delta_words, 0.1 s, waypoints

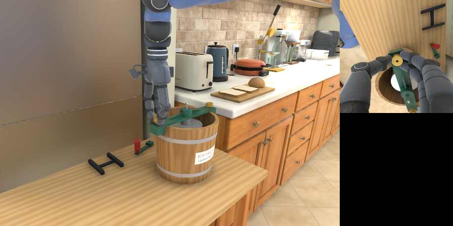R -33 270 721, 1 100 -1, -40 1 92, 18, tips 0 -22 177, 15 18 178, -15 19 178. Base. Camera 513, 1 34 94, 100 -2 0

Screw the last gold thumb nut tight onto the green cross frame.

R away 1 ccw 4 open 2t500498500i500502500m500502500 B500500500
